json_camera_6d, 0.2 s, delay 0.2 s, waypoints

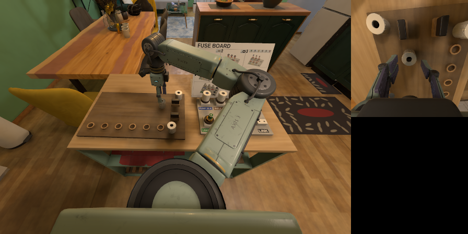R -77 -115 633, 1 60 80, -12 79 -59, 56. Base. Head 1 53. Camera 537, 0 -60 -80
{"arm": {"position": [-0.077, -0.115, 0.633], "rotation": [0.993, 0.094, -0.077, -0.121, 0.795, -0.595], "gripper": 0.056}, "base": [0.000, 0.000, 0.000], "head": [0.014, 0.932]}

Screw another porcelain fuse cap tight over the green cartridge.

{"arm": {"position": [-0.077, -0.112, 0.637], "rotation": [0.992, 0.098, -0.076, -0.124, 0.795, -0.593], "gripper": 0.056}, "base": [0.000, 0.000, 0.000], "head": [0.023, 0.923]}
